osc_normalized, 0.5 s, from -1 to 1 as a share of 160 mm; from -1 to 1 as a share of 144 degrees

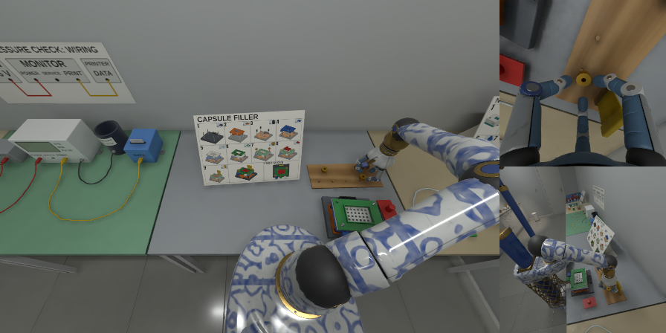R 462 -345 59, 0 0 -100, 100 -6 0, 38, tips 0 -27 146, 23 14 146, -23 14 147. Base. Head 0 55. Camera 12 151 750, 57 0 -82, 0 -100 0

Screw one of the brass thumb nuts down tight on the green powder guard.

[0.009, 0.011, -0.065, 0.000, 0.000, 0.000, 0.46, 0.000, 0.000, 0.000, 0.000, 0.000, 0.000, 0.000, 0.000, 0.000, 0.000, 0.000, 0.000, 0.000, 0.000]
